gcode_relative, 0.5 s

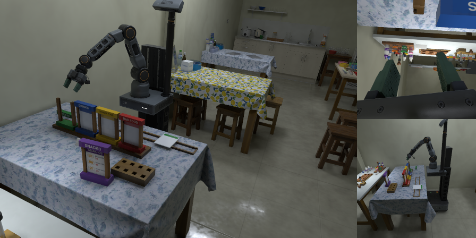R 546 -182 306, 67 -6 -74, -13 97 -20, 61. Base. Camera 1617 1017 839, -83 -36 -42, -43 90 8

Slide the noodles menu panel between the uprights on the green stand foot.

G91 G1 X-18.0 Y30.8 Z51.0 A-17.2 B6.9 C8.7 S61.1
